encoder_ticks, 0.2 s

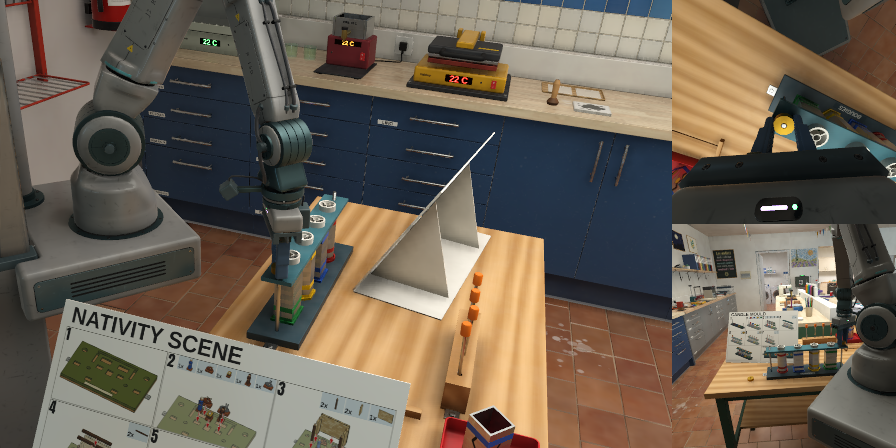R joints 18 21 -40 139 31 28 116, 253 -263 151, 0 0 -100, 34 94 0, 27. Torso joints 576. Base. Camera -243 -1072 714, 54 71 -45, 82 -57 8
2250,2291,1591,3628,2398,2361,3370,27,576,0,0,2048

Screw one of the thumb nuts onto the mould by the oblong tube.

2183,2317,1507,3630,2484,2384,3625,0,576,0,0,2048
